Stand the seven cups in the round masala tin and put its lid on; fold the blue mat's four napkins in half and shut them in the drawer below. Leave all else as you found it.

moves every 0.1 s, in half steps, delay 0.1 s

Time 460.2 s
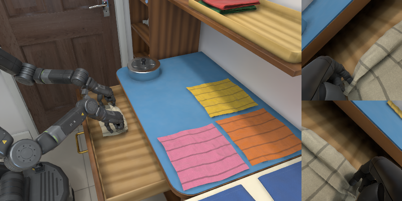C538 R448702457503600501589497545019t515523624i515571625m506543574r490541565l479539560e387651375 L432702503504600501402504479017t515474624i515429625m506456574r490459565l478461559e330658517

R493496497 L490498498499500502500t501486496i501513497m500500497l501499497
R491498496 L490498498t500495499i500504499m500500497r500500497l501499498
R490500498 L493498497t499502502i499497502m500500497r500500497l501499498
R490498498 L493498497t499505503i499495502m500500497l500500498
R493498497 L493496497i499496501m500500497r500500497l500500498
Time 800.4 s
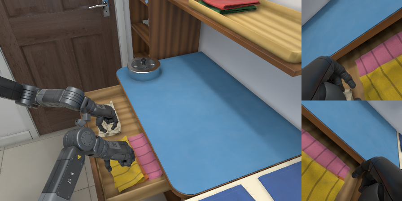C538 R466673383503600502590496543049t515503624i515591625m506544574r490541566l479539560e423641295 L447679433502600501413502450014t515474623i516434624m506457573r490460565l479461559e358653458

R501496494 L492510499500474500500l500500501
R501496494 L493510497500476500500
R501496494 L492512499499476502500i500499500
R501496492 L492512499499474502500e508504482
R501496492 L492510499499474502500
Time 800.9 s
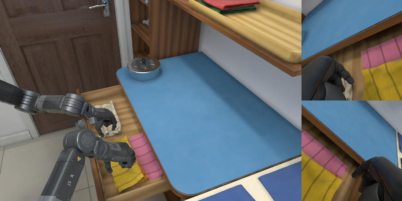C538 R466673381503600502590496543049t515503624i515591625m506544574r490541566l479539560e422641294 L445682432500600500428500431025t515481624i515426625m506457574r490460566l479461560e360656452

R501494492 L492508499500474500500
R501496494 L492510499500474500500
R501496494 L492512499499474502500
R501494492 L492512499499476502500
R501494492 L492512499499476502500
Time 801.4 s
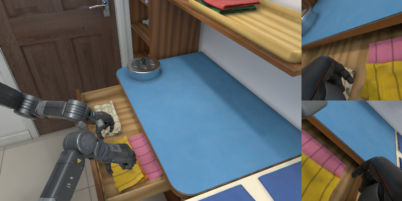C538 R467672379503600502590496543049t515503624i515591625m506544574r490541566l479539560e422640292 L443686432500600499447499415025t515481624i515426625m506457574r490460566l479461560e362658446

R501496494 L492514499499478502500
R501496494 L494518499500484500500
R501496492 L496524500500492500500
R501494492 L497530501
R501496494 L500532500497500501500
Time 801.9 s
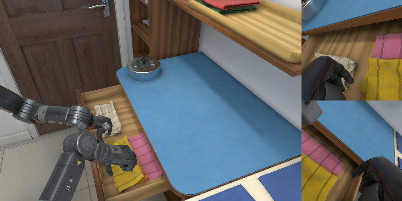C538 R468671377503600502590496543049t515503624i515591625m506544574r490541566l479539560e422640290 L442691432499600498460498409025t515481624i515426625m506457574r490460566l479461560e361659442

R501496494 L498532499
R501496494 L497528501
R501496494 L497522501
R501496494 L498516499e498500504
R501494492 L498512499
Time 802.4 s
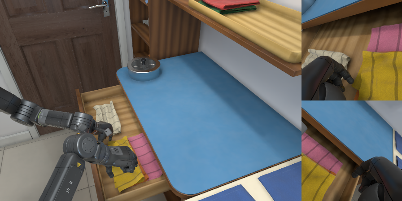C538 R469671375503600502590496543049t515503624i515591625m506544574r490541566l479539560e422639289 L442699432498600497460497409025t515481624i515426625m506457574r490460566l479461560e360661441

R501494492 L499508502
R501494494 L499508502
R500496496 L498506499
L498504499
R498498499
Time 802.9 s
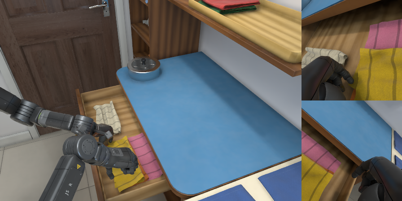C538 R469670373503600502590496543049t515503624i515591625m506544574r490541566l479539560e422639287 L442702432498600497460497409025t515481624i515425625m506457574r490460566l479461560e359661441

R498498499
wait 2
L499500502t500497500i500503500
L500500504t500491500i500508500
L500500504t500488500i500512500
L500500504t500492500i501509500
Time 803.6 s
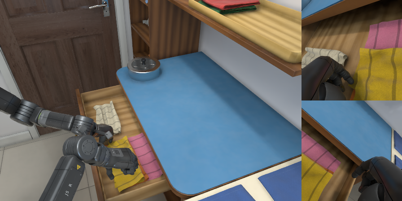C538 R469670373503600502590496543049t515503624i515591625m506544574r490541566l479539560e422639287 L442702433498600498460497409018t515476624i515429626m506457574r490460566l479461560e360661442

L500500504497500501500t501486496i502515496m500500499r500500498l500500499
L499500506t503473490i505528489m500500497r500500497l500500497
L501500507t504465483i506533482
L501498507t503474487i504523487m500500497r500500497l501500497
Lt503476488i504522488m500500497r500500497l501499498
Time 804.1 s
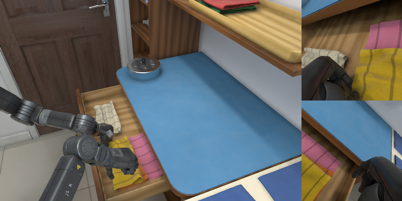C538 R469670373503600502590496543049t515503624i515591625m506544574r490541566l479539560e422639287 L443703434498600497460496409000t516459621i517447622m506457571r490460564l479461557e360660442

L500498504t502479490i503520490m500500497r500500497l501499498
L501498507t502482492i503518492m500500497r500500497l500500498
Lt501486495i502514494m500500497r500500497l500500498
Lt501490497i502510497m500500497l500500498
L499498502t500494499i501506499m500500497r500499497l500499498
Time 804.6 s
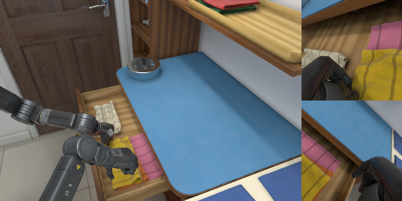C538 R469670373503600502590496543049t515503624i515591625m506544574r490541566l479539560e422639287 L443703435498600497460496409000t516459622i517446623m506456567r490460559l479460554e360660443

Lt500497500i500504500m500500497l500499498
Lt500498500i500502500m500499498
Lt500499500i500501500r499498500
Lt500499500i500499500m500500502r499499501l500500501
Lt499501501i499498501m500500503r499500503l500501502
L498498499m500501505r500501504l500501503
